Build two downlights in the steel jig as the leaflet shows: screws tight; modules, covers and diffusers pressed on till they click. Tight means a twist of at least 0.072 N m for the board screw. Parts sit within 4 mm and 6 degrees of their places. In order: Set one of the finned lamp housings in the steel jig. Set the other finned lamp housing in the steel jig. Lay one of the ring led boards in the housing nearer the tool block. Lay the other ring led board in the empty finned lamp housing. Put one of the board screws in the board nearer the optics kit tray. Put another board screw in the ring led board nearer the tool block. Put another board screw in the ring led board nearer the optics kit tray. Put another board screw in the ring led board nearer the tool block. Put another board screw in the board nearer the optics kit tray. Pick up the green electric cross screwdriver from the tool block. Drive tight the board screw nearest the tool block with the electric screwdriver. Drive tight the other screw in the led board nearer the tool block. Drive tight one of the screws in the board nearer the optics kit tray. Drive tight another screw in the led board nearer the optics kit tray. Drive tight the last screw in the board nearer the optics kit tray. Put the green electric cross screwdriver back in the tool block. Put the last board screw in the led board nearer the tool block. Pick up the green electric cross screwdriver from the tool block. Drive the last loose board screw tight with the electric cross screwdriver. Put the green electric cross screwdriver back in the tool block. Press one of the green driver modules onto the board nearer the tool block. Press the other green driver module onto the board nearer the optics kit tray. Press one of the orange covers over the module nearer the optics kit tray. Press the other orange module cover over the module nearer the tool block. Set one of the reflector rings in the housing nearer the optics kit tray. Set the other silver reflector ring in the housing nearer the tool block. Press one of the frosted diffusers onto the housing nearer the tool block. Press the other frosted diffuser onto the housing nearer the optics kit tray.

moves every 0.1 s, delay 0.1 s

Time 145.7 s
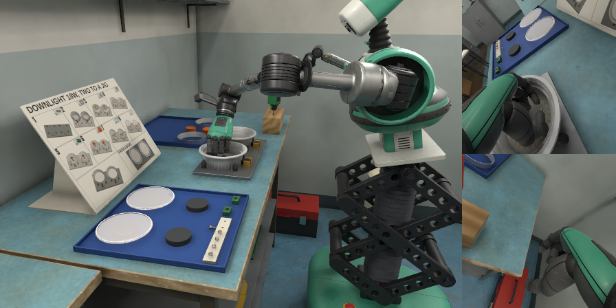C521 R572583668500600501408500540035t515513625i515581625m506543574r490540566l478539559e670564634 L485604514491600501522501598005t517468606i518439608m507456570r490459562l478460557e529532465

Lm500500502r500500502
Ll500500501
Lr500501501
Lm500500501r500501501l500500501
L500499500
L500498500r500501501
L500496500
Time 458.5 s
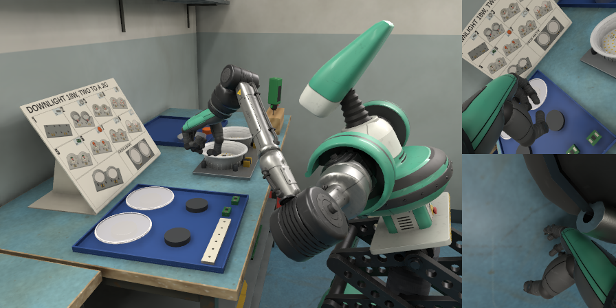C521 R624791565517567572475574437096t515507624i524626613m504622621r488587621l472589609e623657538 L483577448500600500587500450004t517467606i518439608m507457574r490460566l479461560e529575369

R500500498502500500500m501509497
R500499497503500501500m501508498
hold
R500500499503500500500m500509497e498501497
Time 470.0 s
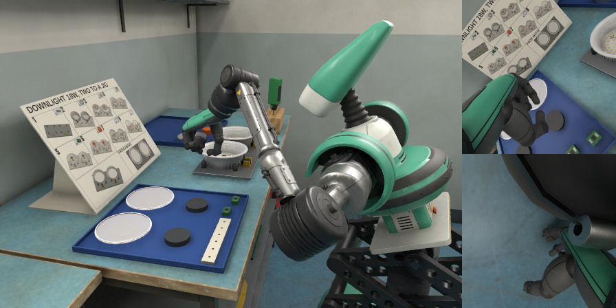C521 R626790563525567569463573442096t515507624i524623616m504618623r488587621l472589609e630656539 L483577448500600500587500450004t517467606i518439608m507457574r490460566l479461560e529575369

R500499500
hold
hold
hold
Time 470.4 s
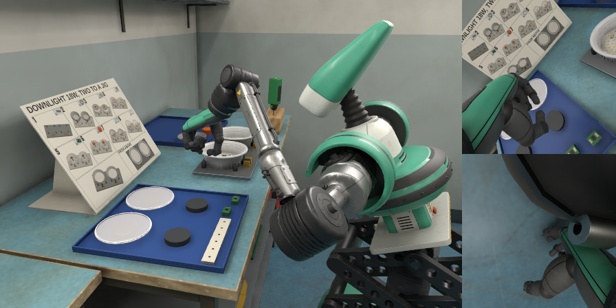C521 R626790563525567569463573442096t515507624i524623616m504618623r488587621l472589609e631656539 L483577448500600500587500450004t517467606i518439608m507457574r490460566l479461560e529575369

hold
R499500500
R499500501
Re499500504
R500499500502496500500
R501498499503493501500
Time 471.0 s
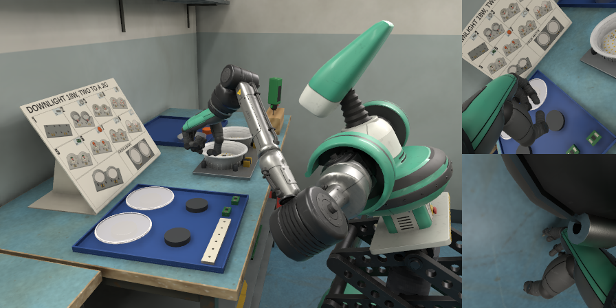C521 R626790563525567570464573442096t515507624i524623616m504618623r488587621l472589609e630656539 L483577448500600500587500450004t517467606i518439608m507457574r490460566l479461560e529575369

R501499497502493501500
R501499499502494501500
hold
hold
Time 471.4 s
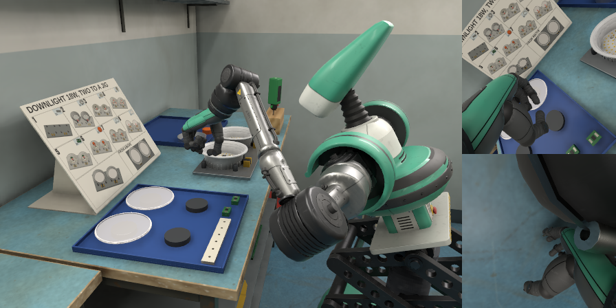C521 R626790562517565574468575442096t515507624i524623616m504618623r488587621l472589609e632656539 L483577448500600500587500450004t517467606i518439608m507457574r490460566l479461560e529576370

hold
R500499501500499500500
R498499501500495500500
R497500502500491500500
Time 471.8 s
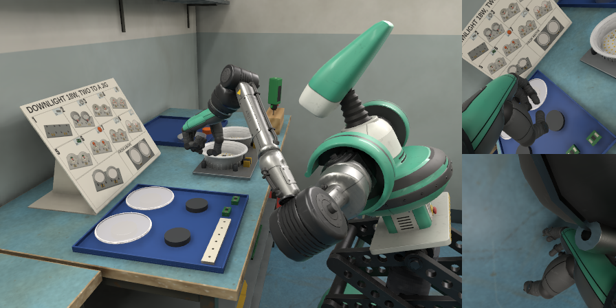C521 R626789563516565574469575441096t515507624i524623616m504618623r488587621l472589609e633656539 L483577448500600500587500450004t517467606i518439608m507457574r490460566l479461560e529576370

R497500502500490500500
R498500501500492499500
R499500500500495499500
hold
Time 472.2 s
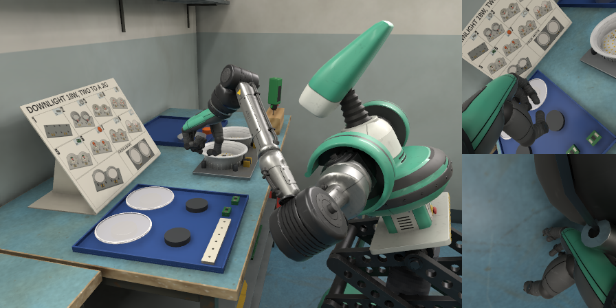C521 R625789563507565576477575438096t515507624i524623616m504618623r488587621l472589609e633656539 L483577448500600500587500450004t517467606i518439608m507457574r490460566l479461560e529576370

hold
hold
R500500501e497500503
Re496499505
hold
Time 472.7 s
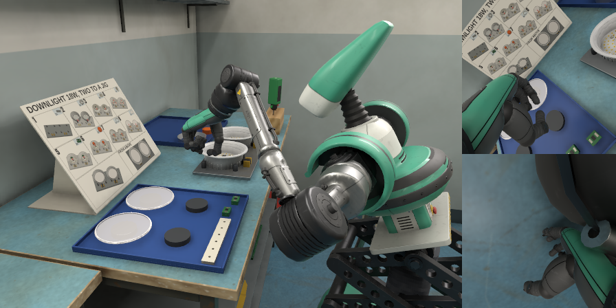C521 R624790563507565576478575438096t515507624i524623616m504618623r488587621l472589609e632656539 L483577448500600500587500450004t517467606i518439608m507457574r490460566l479461560e529576370

hold
R500500500
R500501500
R500502500
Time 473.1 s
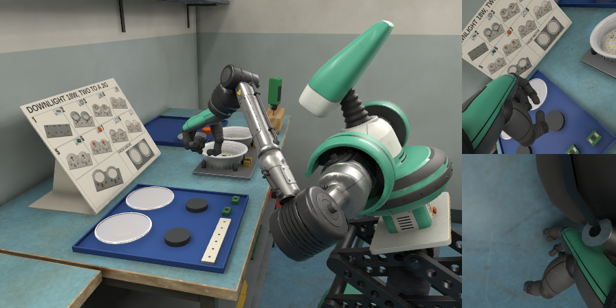C521 R624790563507565576478575438096t515507624i524623616m504618623r488587621l472589609e631656540 L483577448500600500587500450004t517467606i518439608m507457574r490460566l479461560e529575369

hold
R500501499
R500501500
R499501500
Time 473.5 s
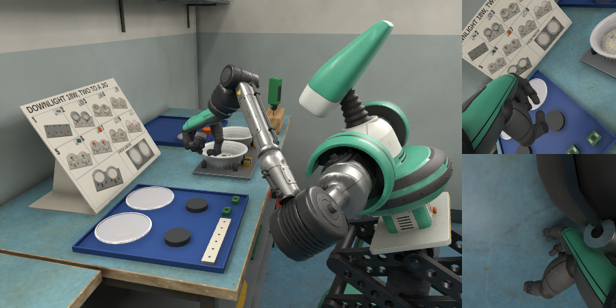C521 R625790563507565576478575438096t515507624i524623616m504618623r488587621l472589609e629657539 L483577448500600500587500450004t517467606i518439608m507457574r490460566l479461560e529575369

hold
Re490501496
Le499501500
R499500501501500501500
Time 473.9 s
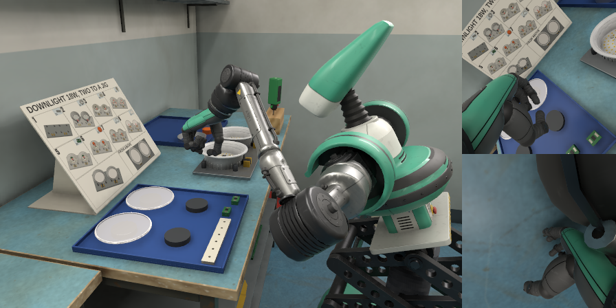C521 R625791563507565576478575438096t515507624i524623616m504618623r488587621l472589609e626657538 L483577448500600500587500450004t517467606i518439608m507457574r490460566l479461560e530575369

Re498501499
R500500500500500500500
R499499501
hold
